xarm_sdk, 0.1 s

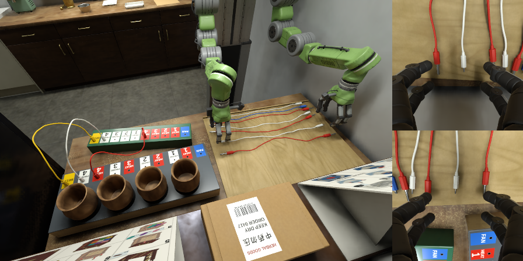R 598 -254 945, 5 0 -100, 100 1 5, 77, tips 19 -46 147, 18 47 146, -18 47 147, -18 -46 147. L 611 240 945, 5 0 -100, -100 -1 -5, 77, tips 19 46 147, 18 -46 147, -18 -46 147, -18 46 147. Base. Camera 1095 -420 1544, -66 9 -75, 18 98 -4
right.set_servo_cartesian([597.6, -253.8, 945.4, 177.1, -0.1, 90.6])
right.set_gripper_position(518)
right.move_thumb(18.5, -46.3, 146.7)
right.move_index(18.4, 46.6, 146.3)
right.move_middle(-18.4, 46.5, 146.8)
right.move_ring(-18.4, -46.3, 146.5)
left.set_servo_cartesian([611.4, 239.9, 944.9, -177.0, 0.1, -89.5])
left.set_gripper_position(516)
left.move_thumb(18.7, 46.3, 146.7)
left.move_index(18.4, -46.3, 146.6)
left.move_middle(-18.4, -46.4, 146.8)
left.move_ring(-18.4, 46.0, 146.9)
base.move(0.0, 0.0, 0.0)

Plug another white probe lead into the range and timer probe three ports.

right.set_servo_cartesian([597.1, -253.6, 944.8, 177.0, -0.1, 90.6])
right.set_gripper_position(499)
right.move_thumb(18.1, -45.9, 146.5)
right.move_index(18.4, 43.6, 145.2)
right.move_middle(-18.4, 44.6, 146.8)
right.move_ring(-18.4, -43.3, 145.5)
left.set_servo_cartesian([611.5, 239.9, 944.9, -177.1, 0.1, -89.5])
left.set_gripper_position(493)
left.move_thumb(18.7, 44.3, 146.7)
left.move_index(18.4, -43.3, 145.6)
left.move_middle(-18.4, -44.4, 146.8)
left.move_ring(-18.4, 44.0, 145.9)
base.move(0.0, -0.1, 0.0)
